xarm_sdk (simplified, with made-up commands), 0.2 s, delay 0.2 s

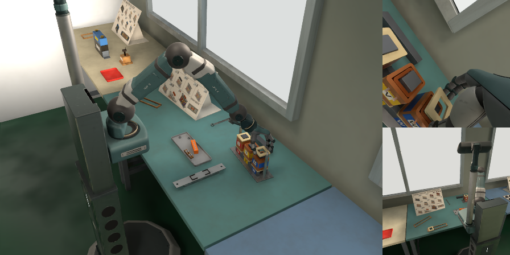R 594 -296 985, -4 -30 -95, 99 -11 0, 54, tips 15 12 124, 23 81 126, 7 81 125. Base. Camera -274 -1201 1994, 39 71 -59, 87 -49 -1
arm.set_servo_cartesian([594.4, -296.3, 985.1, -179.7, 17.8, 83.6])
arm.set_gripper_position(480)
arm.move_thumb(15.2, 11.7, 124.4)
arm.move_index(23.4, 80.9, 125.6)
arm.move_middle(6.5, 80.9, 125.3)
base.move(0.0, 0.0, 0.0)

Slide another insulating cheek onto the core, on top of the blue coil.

arm.set_servo_cartesian([593.7, -296.4, 983.5, -180.1, 18.0, 83.5])
arm.set_gripper_position(347)
arm.move_thumb(15.3, 18.8, 124.1)
arm.move_index(23.1, 77.3, 125.5)
arm.move_middle(6.5, 77.8, 124.7)
base.move(0.1, 0.0, 0.0)
